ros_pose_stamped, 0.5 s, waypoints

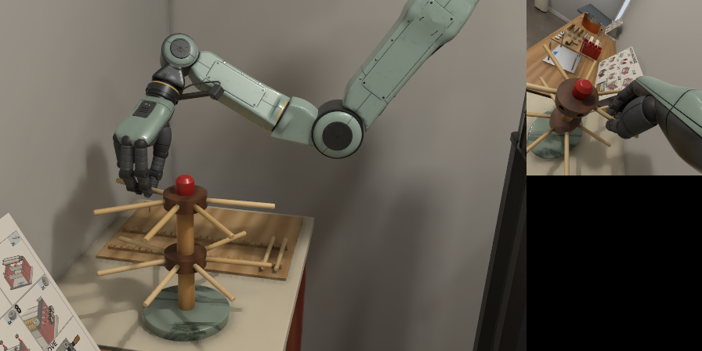R 636 170 257, 1 6 -100, 32 94 6, 4, tips 20 45 148, 30 68 150, 9 68 149, -13 51 68. Camera 246 1213 712, 15 -92 -36, -98 -17 3
pose: {position: {x: 0.6359, y: 0.1697, z: 0.2568}, orientation: {x: -0.164, y: -0.986, z: -0.030, w: 0.002}}
gripper: {position: 0.0043}
thumb: {thumb_x: 0.0198, thumb_y: 0.0449, thumb_z: 0.1484}
index: {index_x: 0.0300, index_y: 0.0684, index_z: 0.1496}
middle: {middle_x: 0.0085, middle_y: 0.0683, middle_z: 0.1490}
ring: {ring_x: -0.0134, ring_y: 0.0513, ring_z: 0.0677}

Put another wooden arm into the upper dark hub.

pose: {position: {x: 0.6354, y: 0.1700, z: 0.2567}, orientation: {x: -0.164, y: -0.986, z: -0.030, w: 0.004}}
gripper: {position: 0.0067}
thumb: {thumb_x: 0.0197, thumb_y: 0.0436, thumb_z: 0.1484}
index: {index_x: 0.0300, index_y: 0.0696, index_z: 0.1496}
middle: {middle_x: 0.0084, middle_y: 0.0695, middle_z: 0.1491}
ring: {ring_x: -0.0133, ring_y: 0.0505, ring_z: 0.0682}
